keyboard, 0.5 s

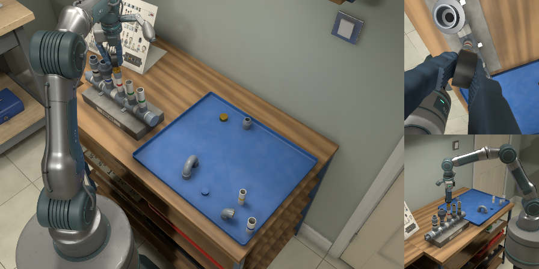R -291 939 1098, 0 100 0, 99 0 15, 21. Base. Camera 1209, 1 78 63, 100 -1 0

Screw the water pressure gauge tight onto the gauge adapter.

> d18 r7 w6 q3 z44
